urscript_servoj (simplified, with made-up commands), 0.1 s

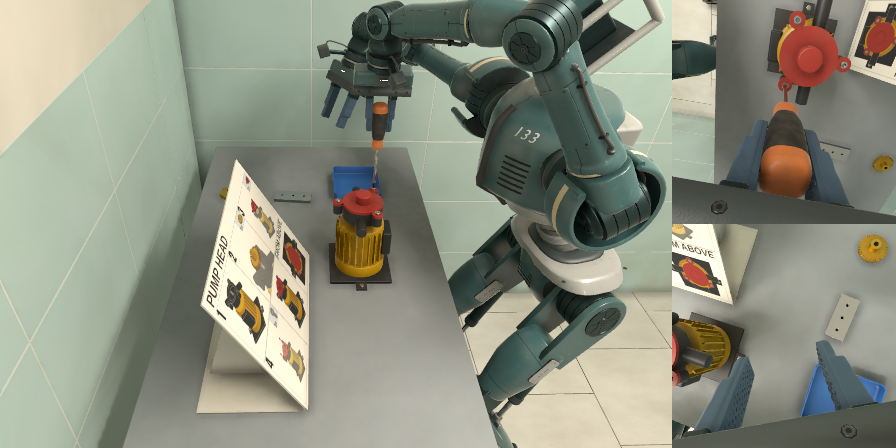R joints 98 77 -71 125 -84 90 30, 403 -286 280, 39 15 -91, 35 -94 0, 56. L joints 151 -11 -121 80 -18 74 139, 345 -119 337, -1 -6 -100, 98 -22 0, 29. Torso joints 322. Base. Camera 644 824 808, -18 -78 -59, -98 20 3
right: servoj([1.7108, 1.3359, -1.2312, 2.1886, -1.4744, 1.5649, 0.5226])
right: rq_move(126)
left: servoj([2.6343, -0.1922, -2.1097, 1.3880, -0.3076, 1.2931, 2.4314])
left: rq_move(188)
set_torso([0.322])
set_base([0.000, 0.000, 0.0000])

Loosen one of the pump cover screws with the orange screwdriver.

right: servoj([1.7106, 1.3362, -1.2313, 2.1867, -1.4740, 1.5647, 0.5206])
left: servoj([2.7318, -0.2476, -2.2076, 1.4154, -0.1781, 1.2357, 2.8495])
left: rq_move(255)
